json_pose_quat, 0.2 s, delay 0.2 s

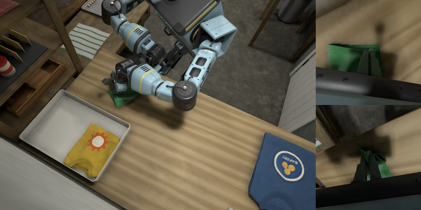R 341 92 35, 11 -27 -96, -31 90 -30, 8. L 552 109 36, 35 -18 -92, -23 -97 10, 3. Base. Camera 701 698 991, -28 -37 -89, -84 54 4
{"right": {"position": [0.341, 0.092, 0.035], "rotation": [0.031, -0.165, 0.975, -0.146], "gripper": 0.008}, "left": {"position": [0.552, 0.109, 0.036], "rotation": [0.071, 0.975, -0.102, 0.186], "gripper": 0.003}, "base": [0.000, 0.000, 0.000]}

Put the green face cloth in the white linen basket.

{"right": {"position": [0.341, 0.093, 0.035], "rotation": [0.031, -0.164, 0.975, -0.147], "gripper": 0.005}, "left": {"position": [0.555, 0.104, 0.032], "rotation": [0.062, 0.975, -0.103, 0.187], "gripper": 0.002}}
